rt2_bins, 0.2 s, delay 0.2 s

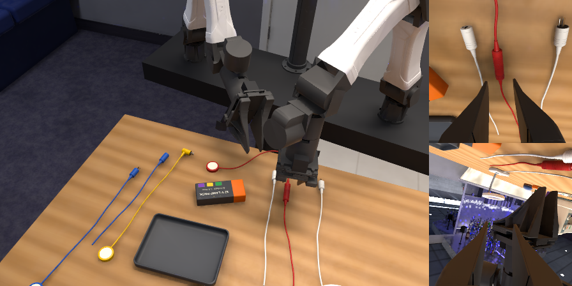R 388 49 912, 67 71 -24, -75 63 -20, 30. L 385 145 855, 23 3 -97, -28 96 -4, 30. Camera 939 257 1506, -62 -34 -71, -48 88 -1

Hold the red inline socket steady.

0 128 128 128 129 127 128 151 129 128 128 128 127 128 153
